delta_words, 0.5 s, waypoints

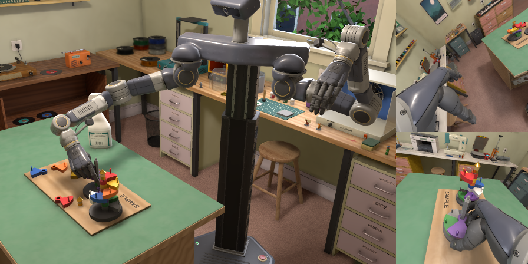R -368 816 1341, 43 89 15, 34 0 -94, 51, tips 15 2 124, 15 92 125, 6 43 69, -10 41 60, -22 40 54. L 402 448 1196, -6 100 0, 63 4 77, 96, tips 15 12 123, 21 -106 124, 4 -106 125, -13 -107 122, -28 -104 102. Base. Camera 885, 1 42 91, 100 -3 0

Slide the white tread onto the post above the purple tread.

R left 29 up 56 near 5 cw 5 open 1t500499500i500501500m500500505r500500505l501499505 L right 0 tipaway 0 B500500500
